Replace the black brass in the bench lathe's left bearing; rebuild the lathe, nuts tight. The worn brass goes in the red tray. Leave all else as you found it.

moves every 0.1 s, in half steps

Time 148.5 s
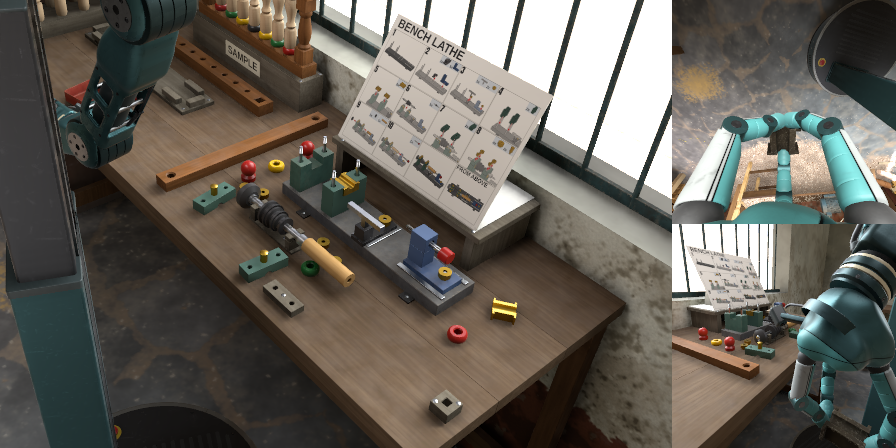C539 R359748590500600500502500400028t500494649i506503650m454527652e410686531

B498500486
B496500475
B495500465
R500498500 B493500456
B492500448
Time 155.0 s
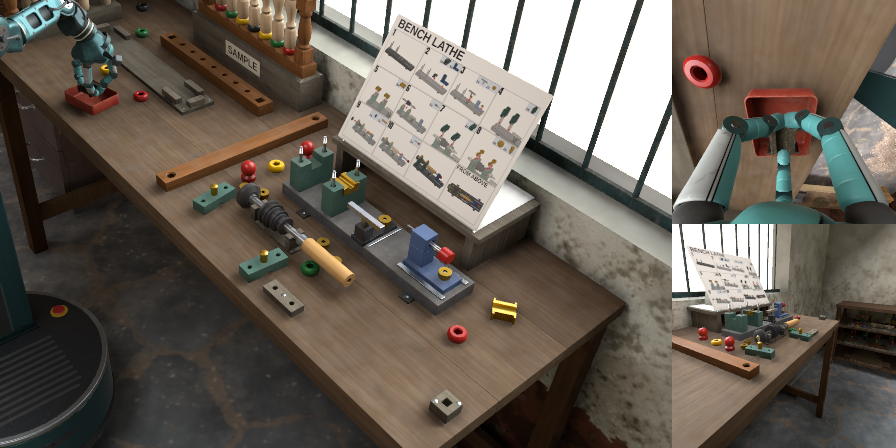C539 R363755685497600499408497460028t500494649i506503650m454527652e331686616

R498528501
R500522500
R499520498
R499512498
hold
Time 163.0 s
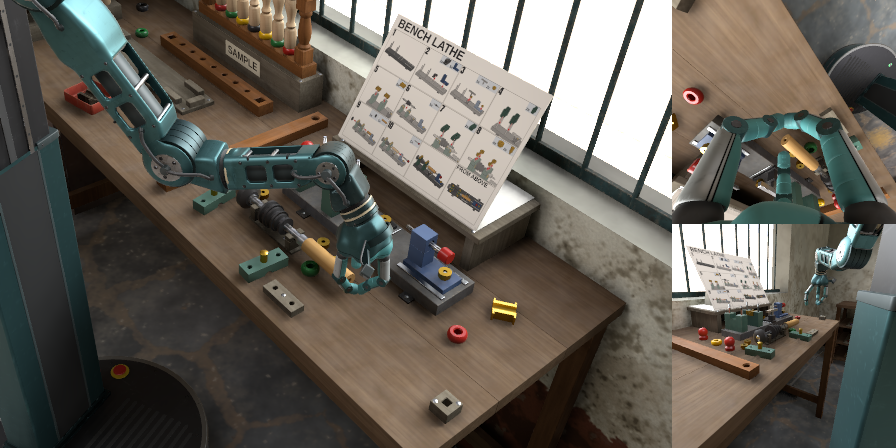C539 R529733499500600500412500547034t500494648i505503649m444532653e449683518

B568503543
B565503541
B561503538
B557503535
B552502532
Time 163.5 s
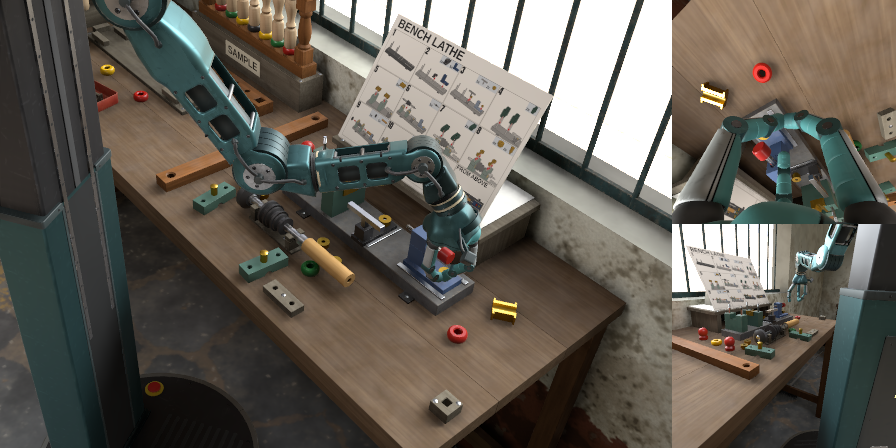C539 R566733511500600500405500532034t500494648i505503649m444532653e483683517

B547502528
B542502526
B536501522
B529501516
R497498497 B523501513
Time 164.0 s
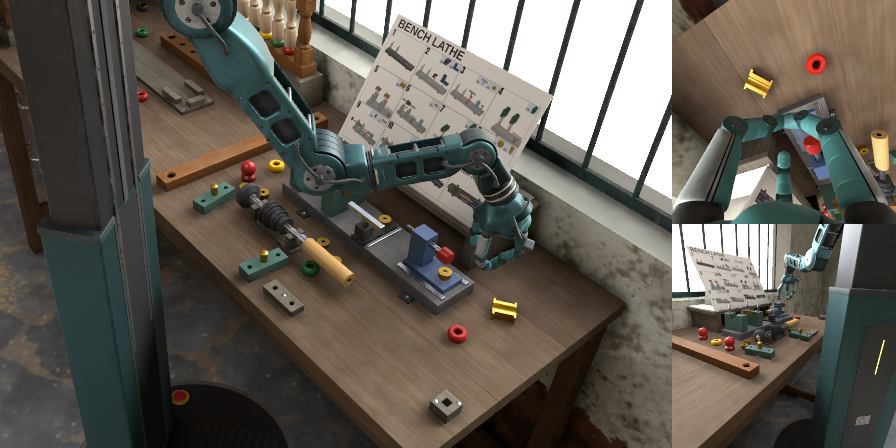C539 R588733520499600500403500523034t500494648i505503649m444532653e505683519

B515501510
B508501505
hold
hold
hold
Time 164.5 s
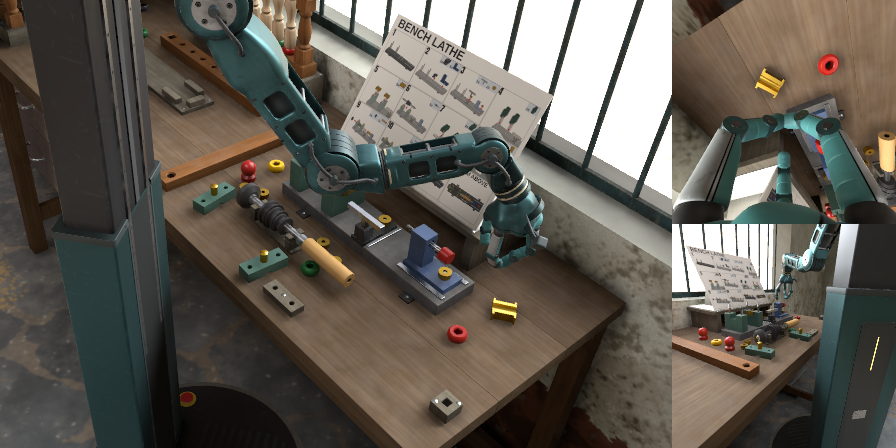C539 R591733521500600500402500522034t500494648i505503649m444532653e509683519

hold
hold
hold
hold
hold
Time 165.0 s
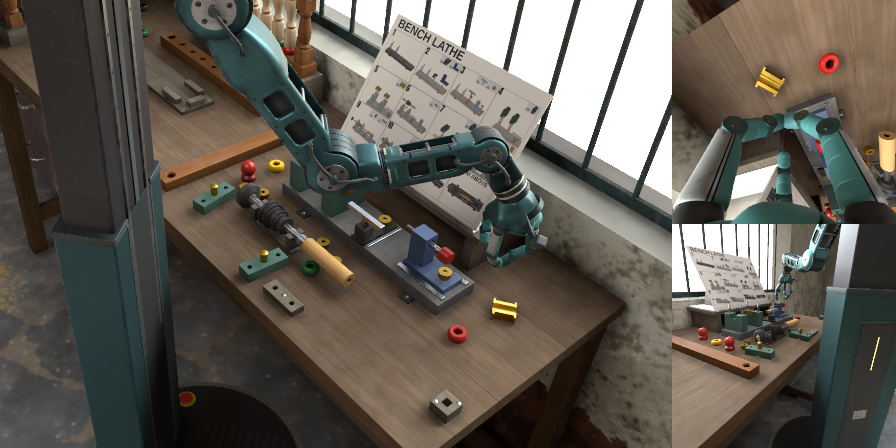C539 R592733522500600500402500521034t500494648i505503649m444532653e509683519

B500500500
hold
hold
hold
hold
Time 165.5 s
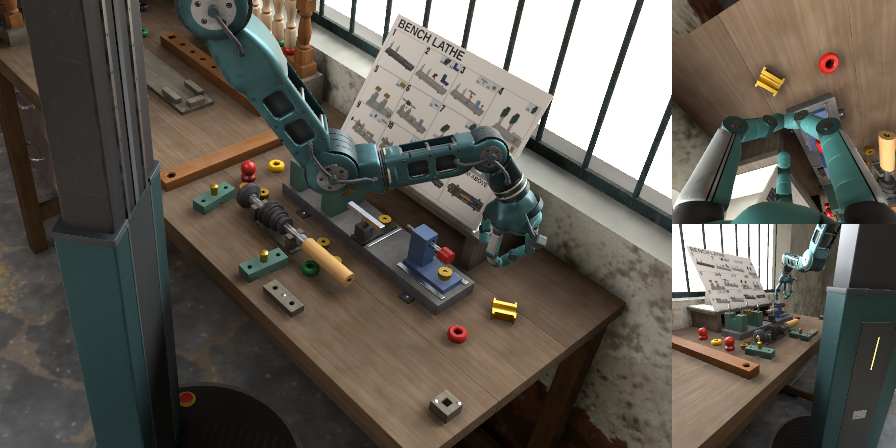C539 R591733522500600500402500521034t500494648i505503649m444532653e509683519

Rt500486502i510506503m517490500
Rt500482505m514492502
Rt500479506m512493501
Rt500477505m510494501
Rt500480503i503502501m511494501
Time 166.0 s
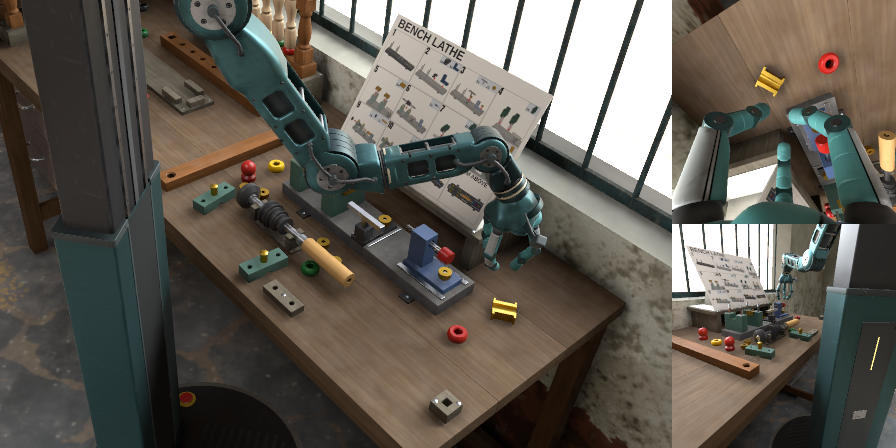C539 R591733522500600500402500521046t500468655i514508652m461523654e509683519

Rt500481501m511494501
Rt500481499m511494500
Rt500482498m511493499
Rt500483497m512493498
Rm512493498
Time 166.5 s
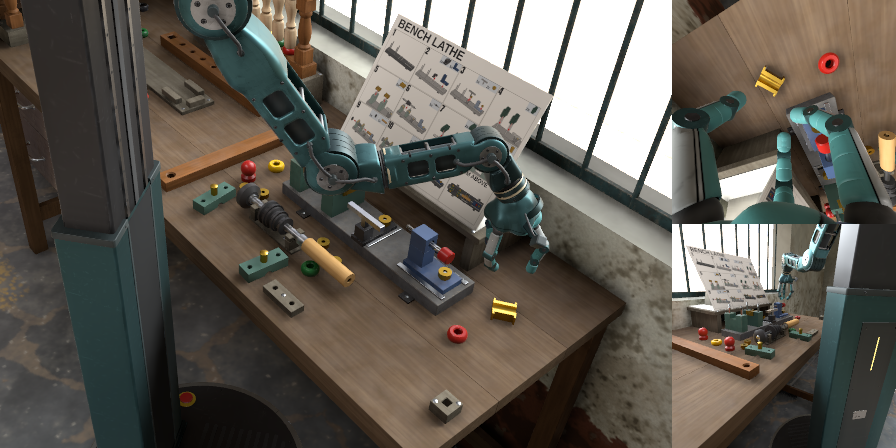C539 R591733522500600500402500521053t500440653i515509652m477513654e509683519

hold
hold
R502520499
R504544499m501499500
R505566496
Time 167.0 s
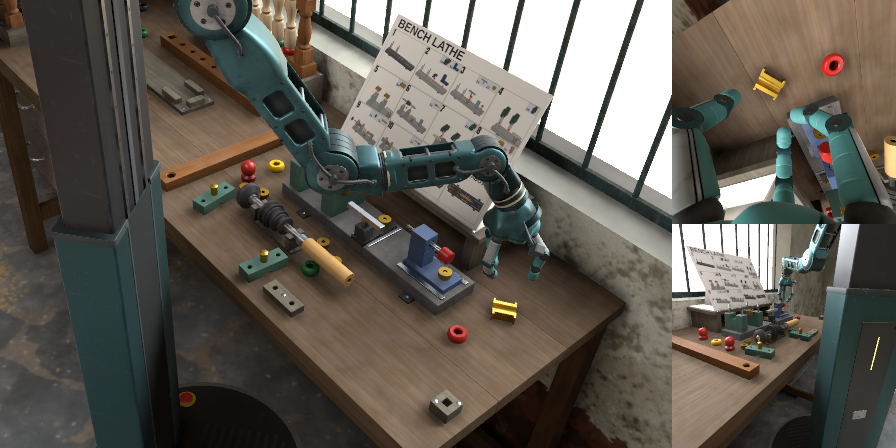C539 R592739522500600500402500521050t500437652i515509652m484509653e509682519

R507578496
R505566496
R504544499501502498500
R502524499
R499512498
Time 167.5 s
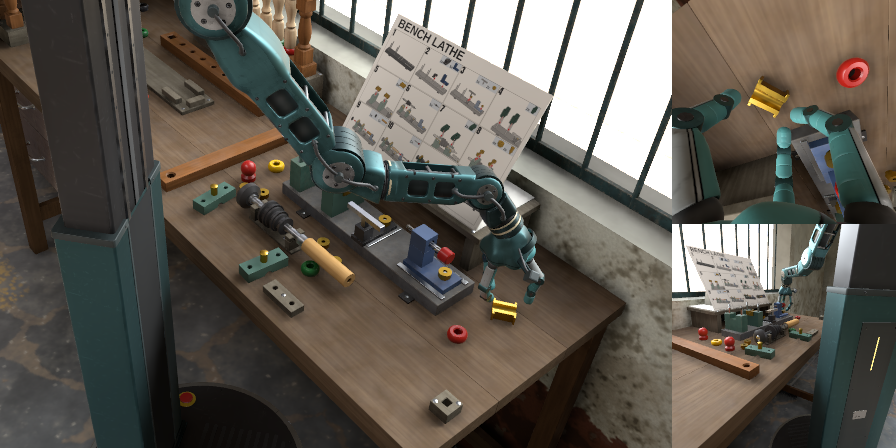C539 R593753521500600500402500522050t500437652i515509652m484509653e511681519

hold
R500502500
hold
hold
hold
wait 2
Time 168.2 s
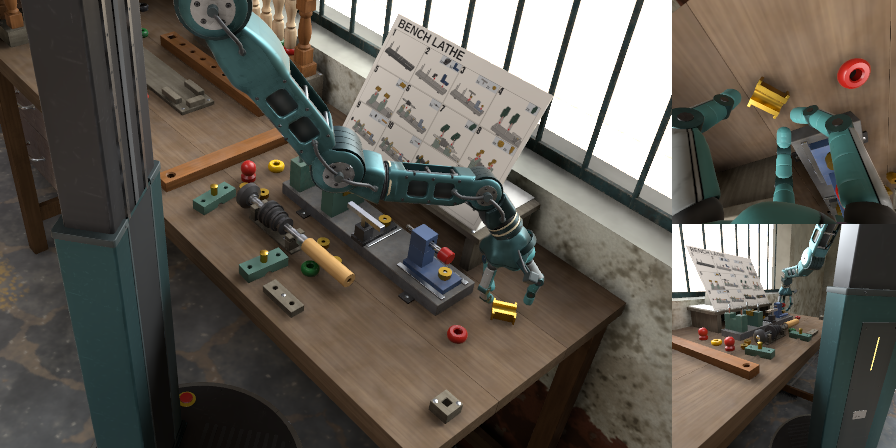C539 R593753521500600500402500522050t500437652i515509652m484509653e511681519

R502512499
R502524499
R500534500499500502500
R500536500
R502532501
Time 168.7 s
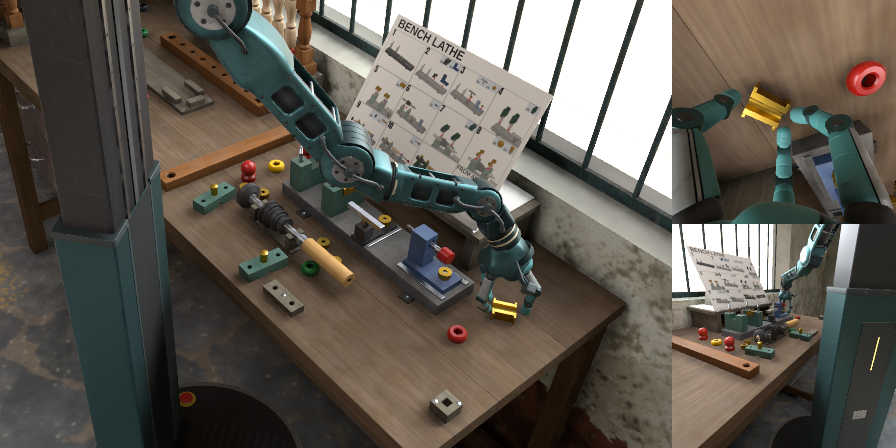C539 R593761521499600500402499522050t500437652i515509652m484509653e515678519

R500524500
R500512500
hold
hold
hold
Rt500509500i496498500m505497500
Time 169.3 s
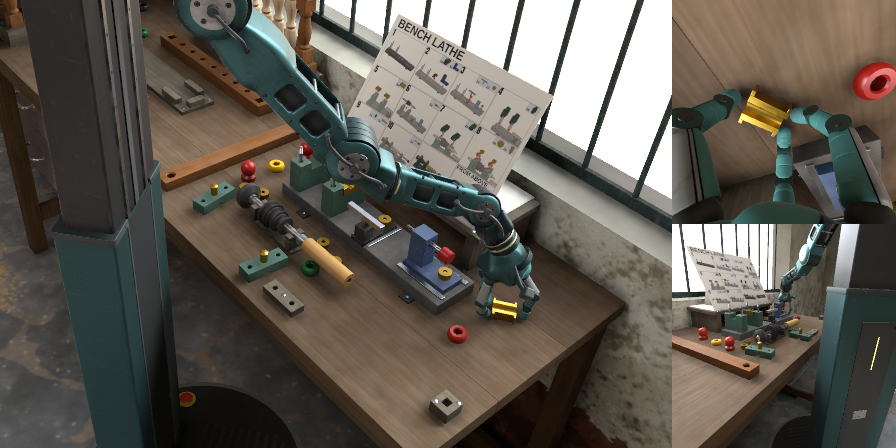C539 R593763521499600500402499522049t500437652i515509652m484509653e517677520

hold
Rt500508500i496498500m505497500
Rt500506500i496498500m505497499
Rt500501500i496498500m505497499
Ri496498500m501500500
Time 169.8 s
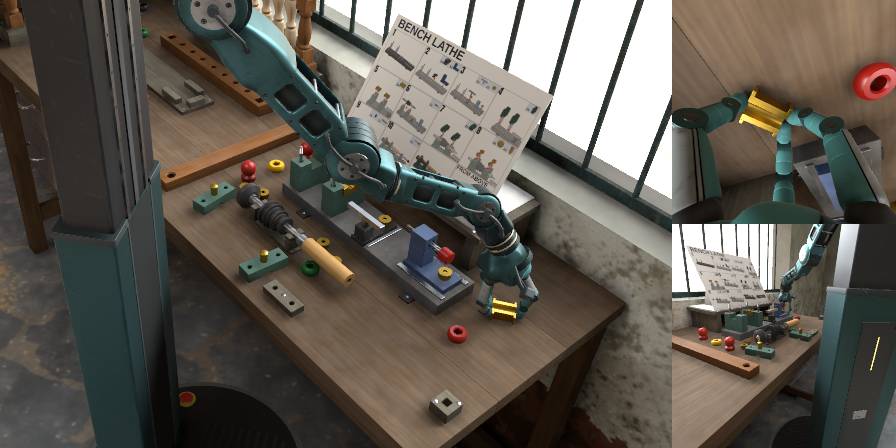C539 R593763521499600500402499522035t500445652i510506653m491505653e517677520

Rt500501500i499500499m501499499
Rt500513499i488493492m513493492
Rt500524497i478487483m524486482
Rt500532493i471483475m530483474
R500488500t500532493i474485478
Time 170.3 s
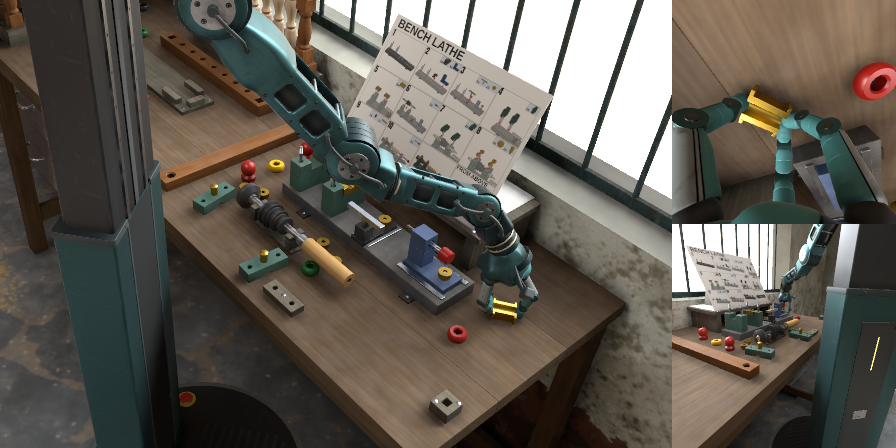C539 R593763521499600500402499522028t500446652i505503650m494503651e517677520

R500470500i474485478m528484476
R496448514
R481430535502502499500
R472422554504502499500
R468420563506502500500
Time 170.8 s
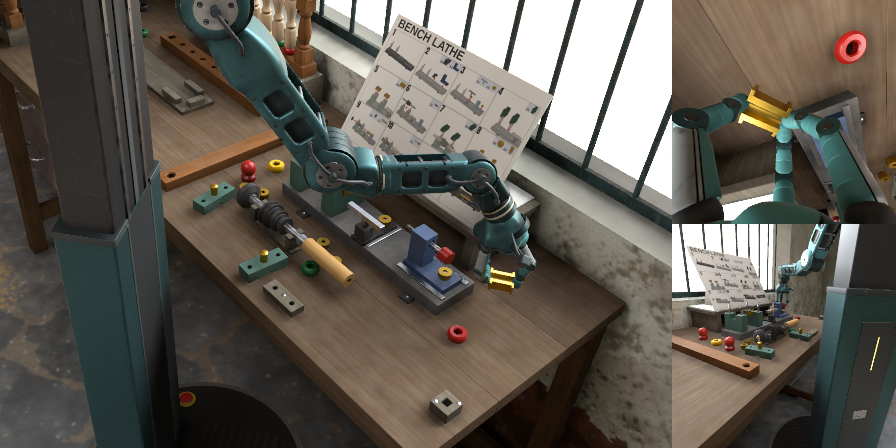C539 R589747529500600502403500523027t500447652i505503650m494503650e508683521

R467420566506502500500
R467420566504504501500
R469420565504504501500
R469420565505502503500
R463424569505502503500
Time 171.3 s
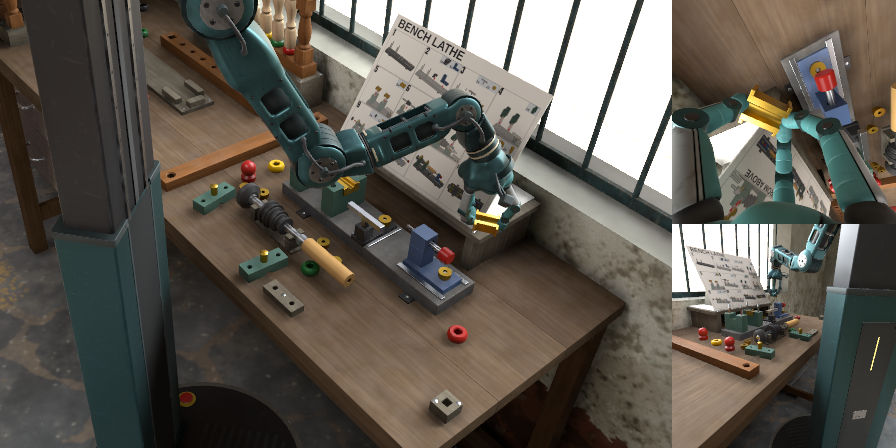C539 R580725547499600506403498526027t500447652i505503650m494503650e503685527

R456430573506504500500
R446452573506504500500
R434478575505502503500
R426496575505502503500
R421504574506504500500
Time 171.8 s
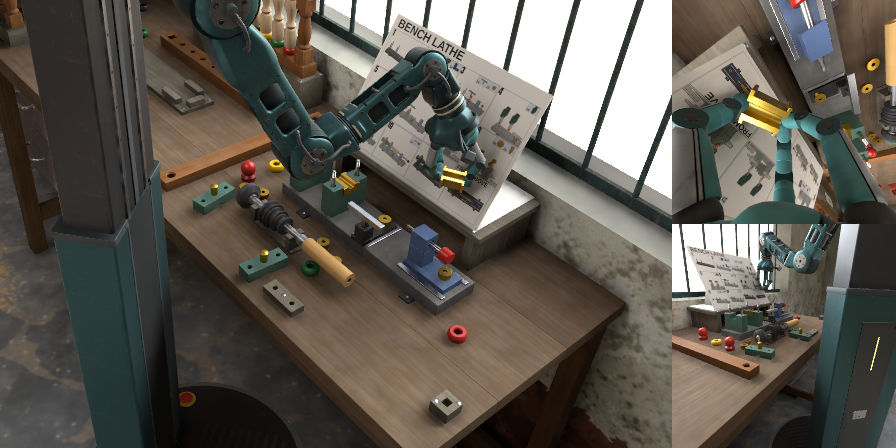C539 R563717567499599511404496528027t500447652i505503650m494503650e497687534

R421508572506504500500
R421508572506504500500
R421506572506502500500
R421506572506502500500
R423508572505504503500
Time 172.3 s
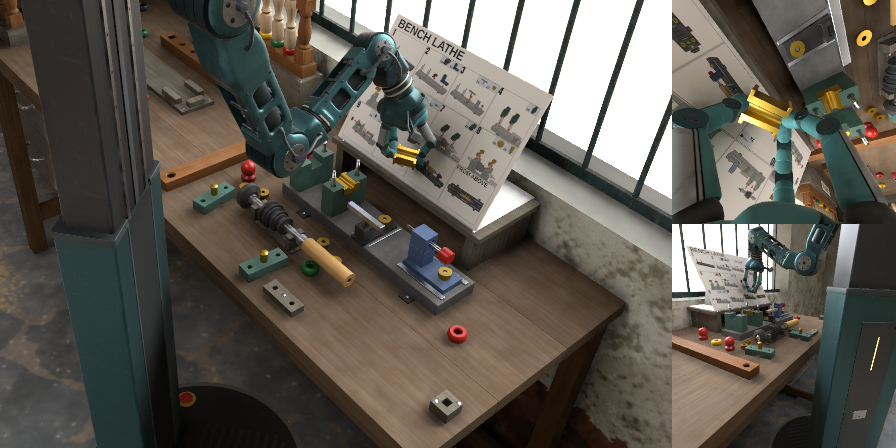C539 R542720588500599517405495531027t500447652i505503650m494503650e486689538

R422508570505504503500
R421506572506502500500
R423506572506502500500
R423506572507502502500
R421506572507502502500
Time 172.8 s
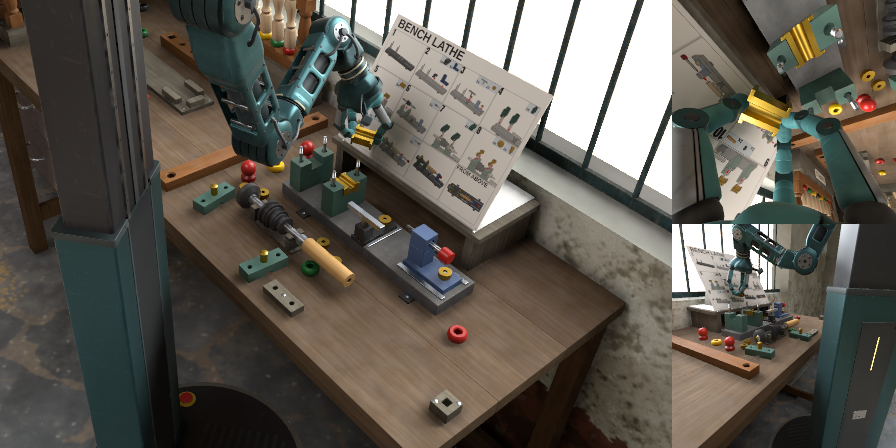C539 R520722608499598522406492533027t500447652i505503650m494503650e479689544

R418506571506504500500
R419506567504504501500
R415504561506502500500
R406502551506504500500
R402502542507504502500
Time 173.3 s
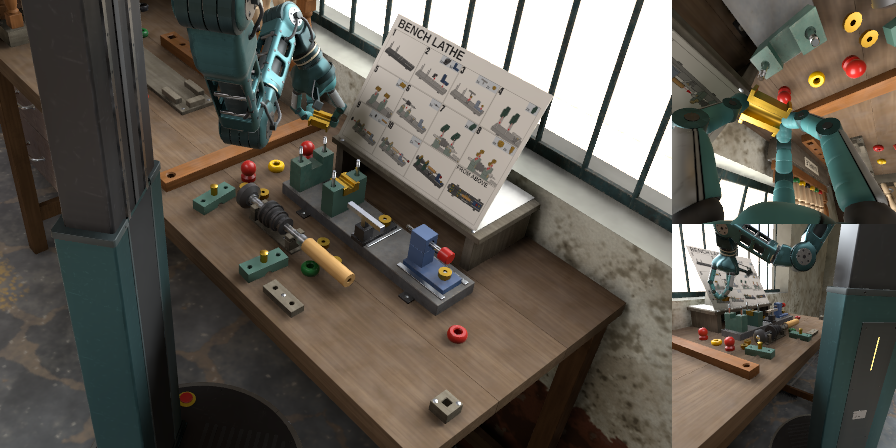C539 R497724624500596527407490537027t500447652i505503650m494503650e471687552

R401500540509504502500
R403500538
R406500535506502500500
R421498531507502502500
R447500519504502501500
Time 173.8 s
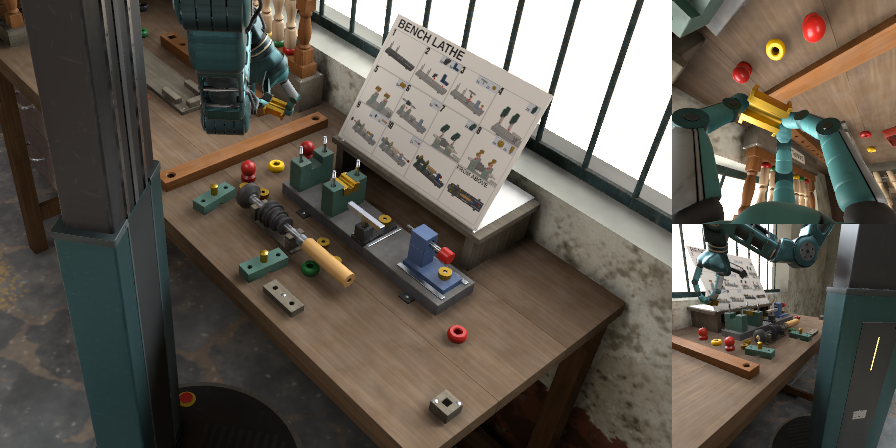C539 R473724634501594533408487538027t500447652i505503650m494503650e461684558

R470498511
R485498504
R494498502501500502500
hold
hold
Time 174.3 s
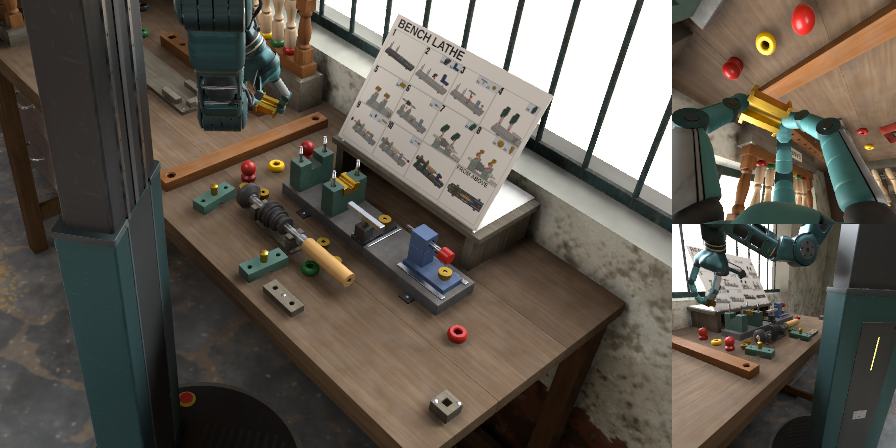C539 R470724635500594534409486539027t500447652i505503650m494503650e459683559

B499500500
B491500496
B477500490
B462501484
B451501480
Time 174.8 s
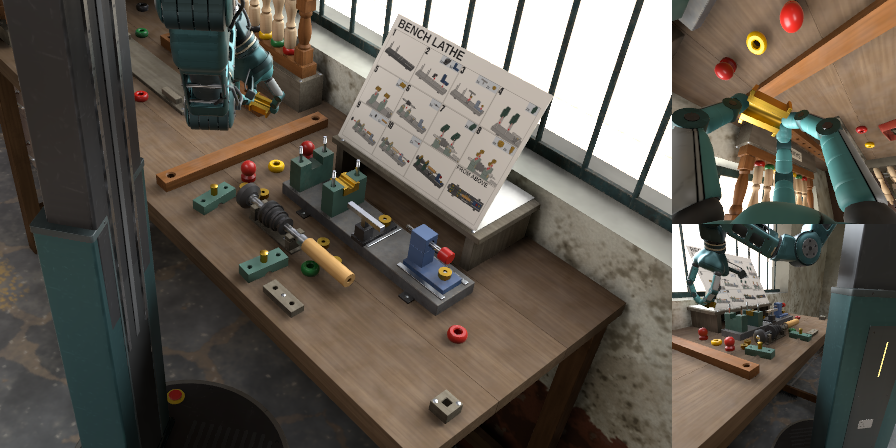C539 R464724636501594534410486542027t500447652i505503650m494503650e452683560

B445501479
B446501480
B453501481
B464500485
B479500492
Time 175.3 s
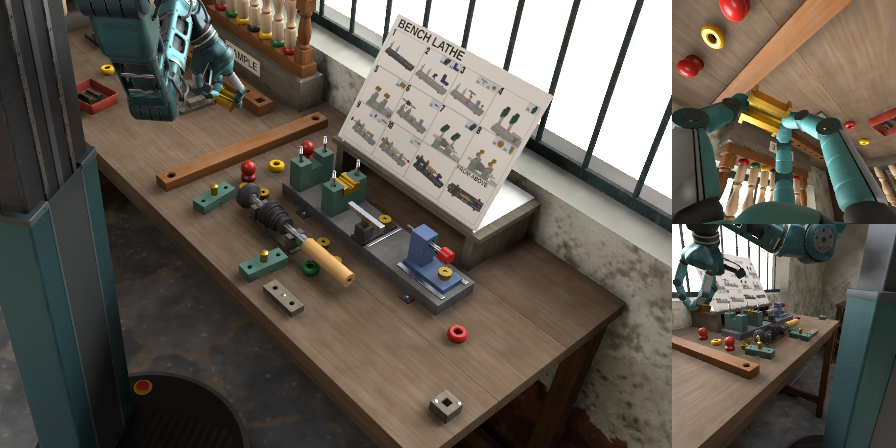C539 R445724639504594533413487548027t500447652i505503650m494503650e429683564

B495500493
B509500483
B518499466
B524499449
R507498496 B528498439
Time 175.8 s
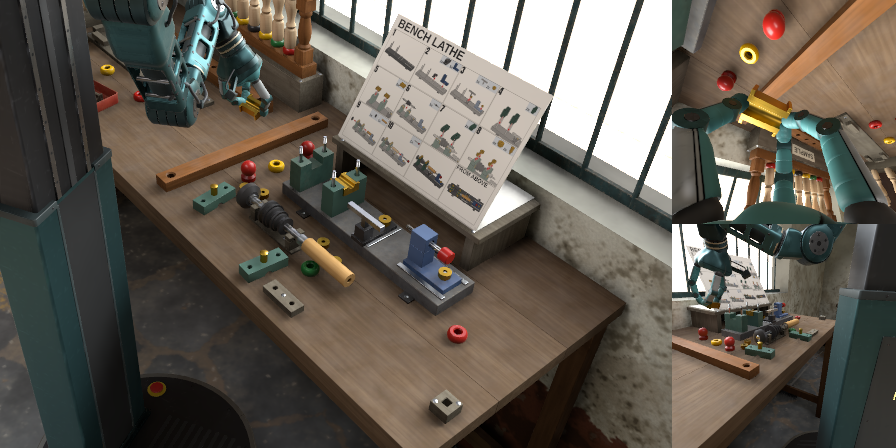C539 R462724634507594533418487555027t500447652i505503650m494503650e437683561

B531498435
B530498439
B525499449
B518499463
B509500480
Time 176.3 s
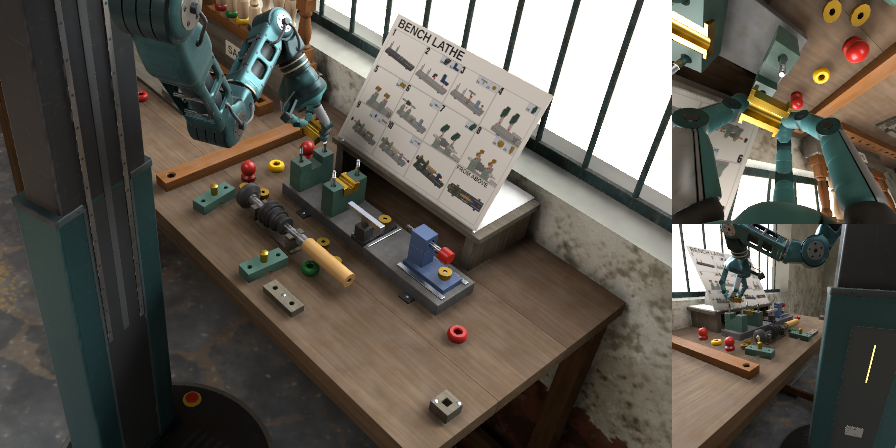C539 R499724613513594531432486572027t500447652i505503650m494503650e457683549

R493498504
R491498507
hold
hold
hold
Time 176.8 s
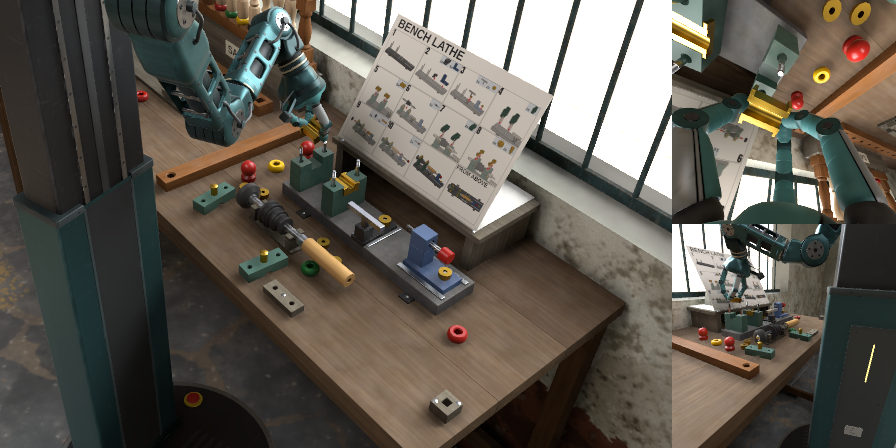C539 R498724614514594531432487572027t500447652i505503650m494503650e458683548

hold
hold
hold
hold
hold
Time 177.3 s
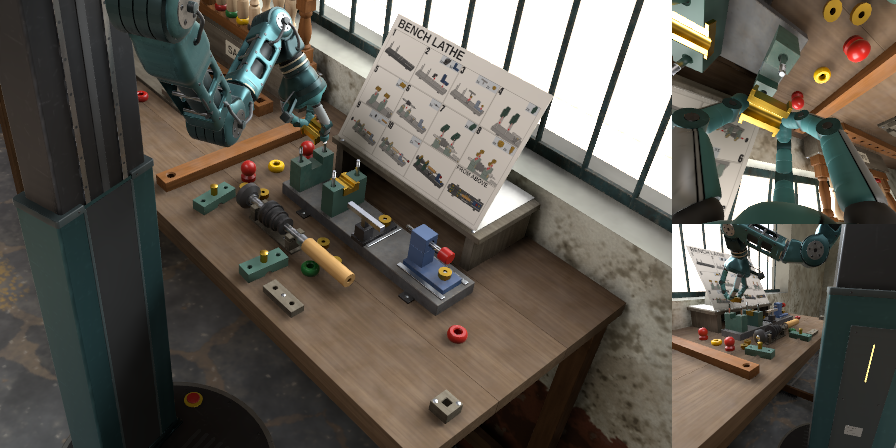C539 R498724614514594531432487572027t500447652i505503650m494503650e458683548

hold
hold
hold
hold
hold
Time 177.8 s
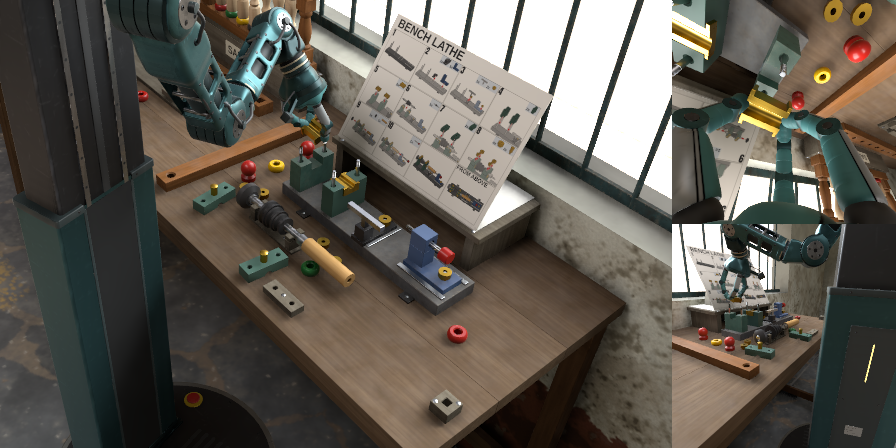C539 R498724614514594531432486572027t500447652i505503650m494503650e458683548

hold
R500506500496502501500
R500516500490502501500
R498526501484502502500
R499534502480504502500
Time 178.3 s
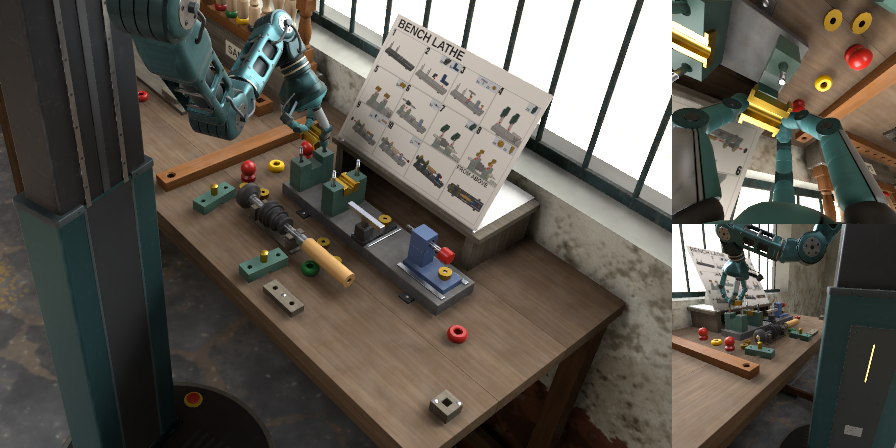C539 R498729614513597522433492574027t500447652i505503650m494503650e458681551

R499536502478506502500
R497534503478506504500
R499526502484504502500
R498516501490502501500
R498506499494500500500
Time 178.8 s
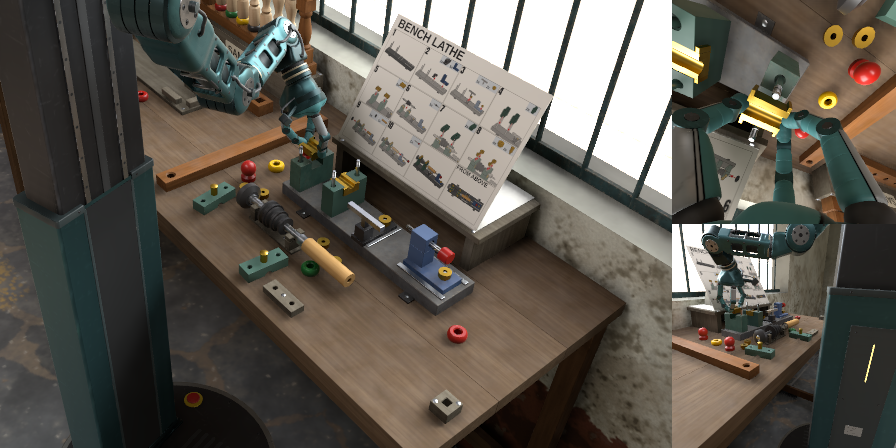C539 R498736614511599507436502577027t500447652i505503650m494503650e460674560

R499502498
R499500498
hold
hold
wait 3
R500496500e501510502
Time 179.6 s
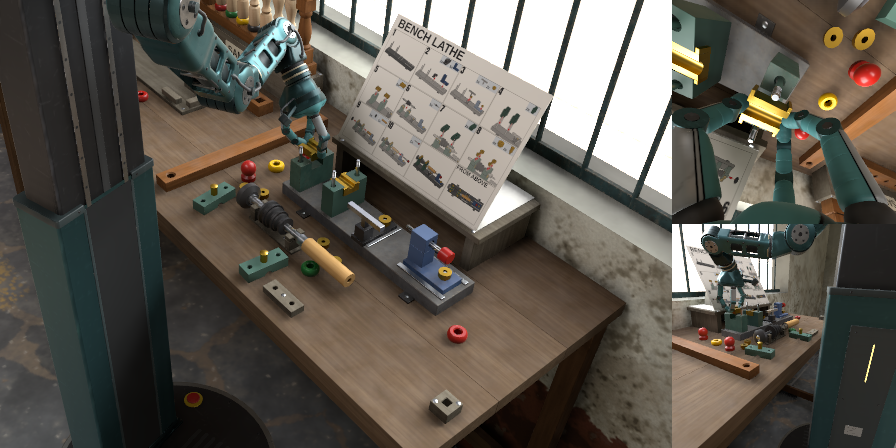C539 R498736614511599506436502577027t500447652i505503650m494503650e460674561

Re500520500
Re500528500
R499500498e500526500
Re501520502
hold
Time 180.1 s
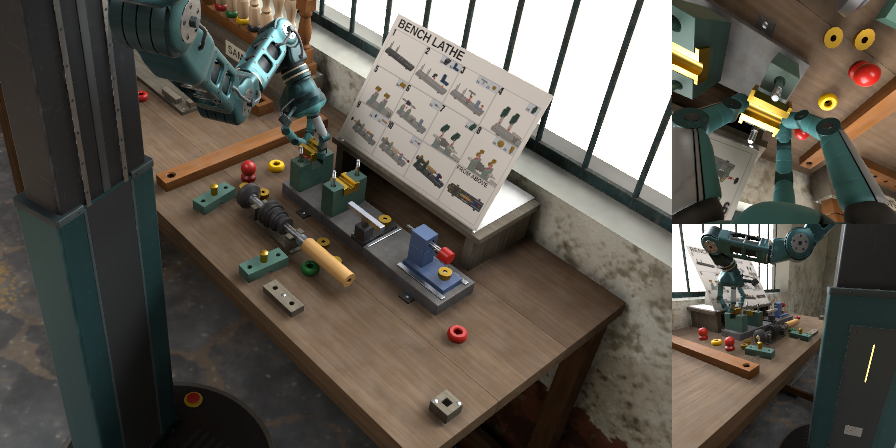C539 R498737614511599506436502577027t500447652i505503650m494503650e460680561

hold
R500498500
hold
hold
R500500500498500501500
R500504500499502502500
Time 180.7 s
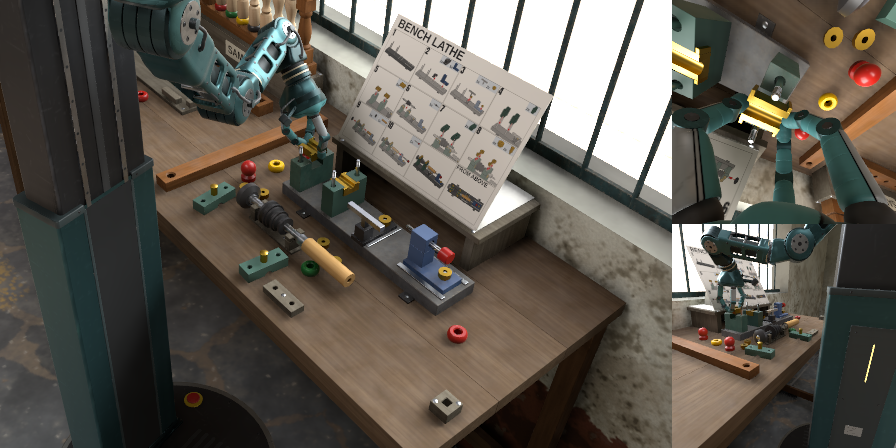C539 R498737614511599506436503577027t500447652i505503650m494503650e461680561

R502506499
R502508499
R499506498
R495502497
R495502495
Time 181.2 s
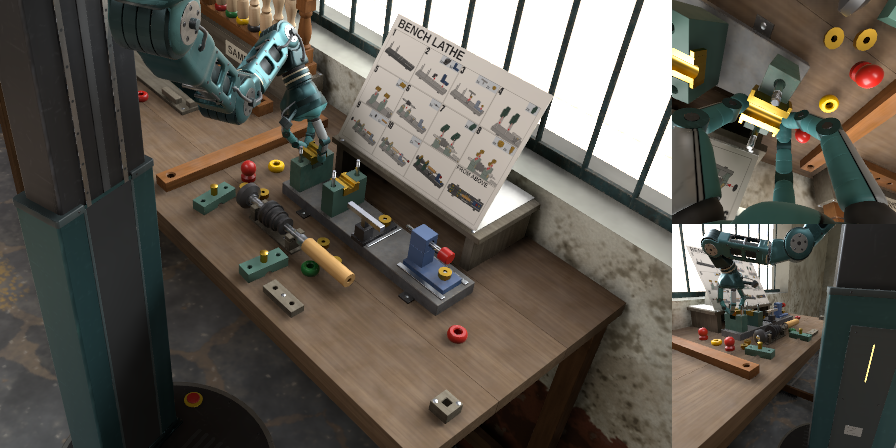C539 R498738614510599506437502577027t500447652i505503650m494503650e461680561

R495502497
R498504499498500501500
R499508498495500504500
R502510499492500508500
R502510501491500511500
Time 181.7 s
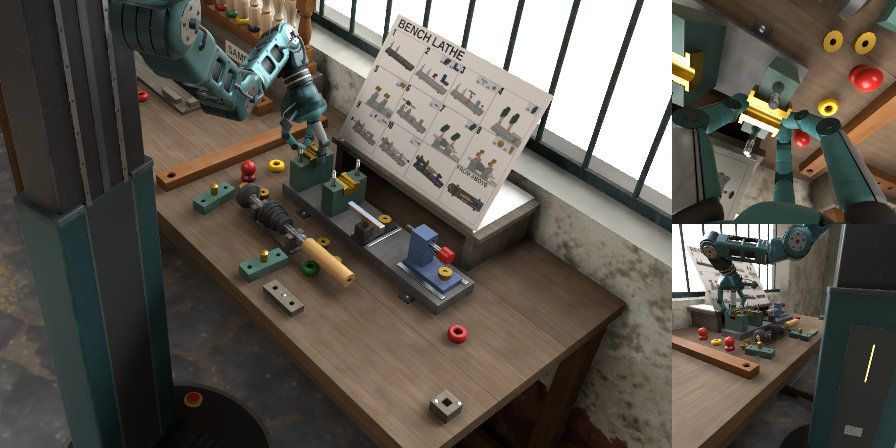C539 R498740614507600503436502577027t500447652i505503650m494503650e462678563

R503510503489500512500
R503508503491502511500
R503508503492502508500
R502508501495500505500
R500506500
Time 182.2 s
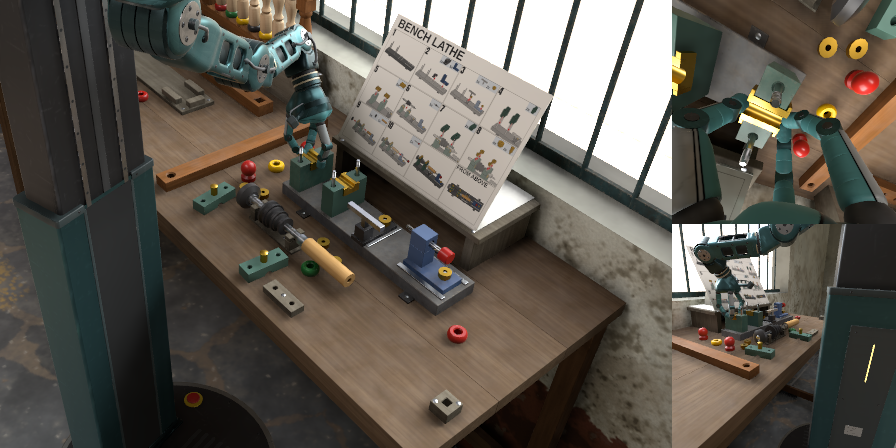C539 R498743614498600495436503577027t500447652i505503650m494503650e467667571

R500504500
hold
hold
Rt500516498i485491490m518490487
Rt500484499i510506503m491505502
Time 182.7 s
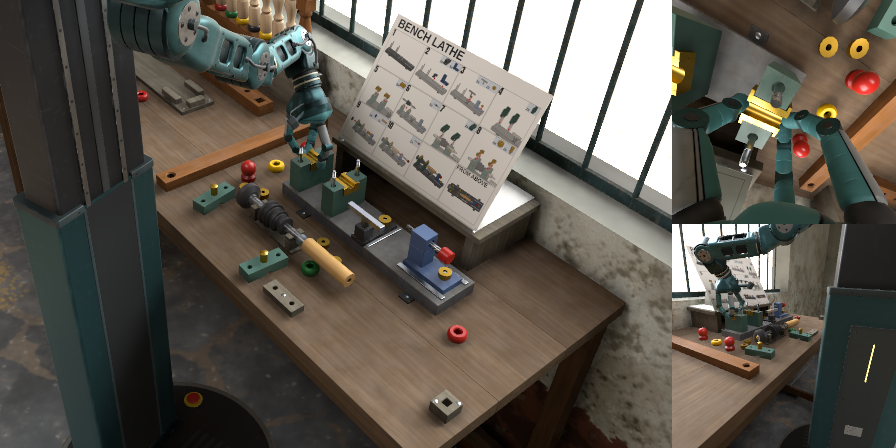C539 R498743614498600495436503577028t500446652i505503650m494503650e467667571

Rt500479498
R499504498t500476496m491505502
Rt500493499
Rt500506501
Rt500511503
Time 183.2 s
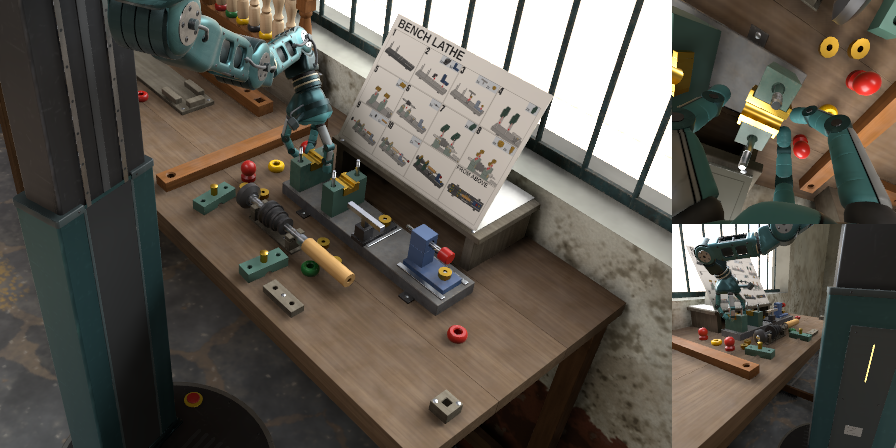C539 R498744614498600495436503577055t500428650i515509653m485508652e467667571

Rt500509502
hold
hold
R500480500
R500460500
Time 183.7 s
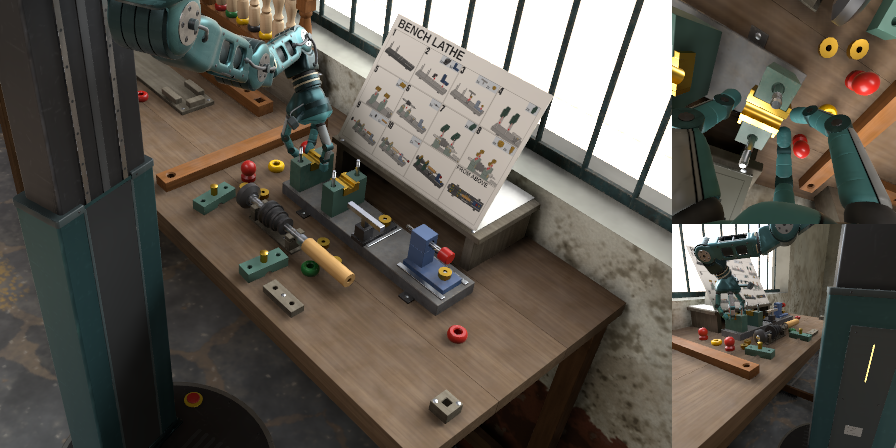C539 R498742614498600495436503577049t500436652i515509653m485509653e466668571

R503456503507496496500
R507464504512492492500
R512484507520488488500
R517500508527484484500
R513492496527480484500
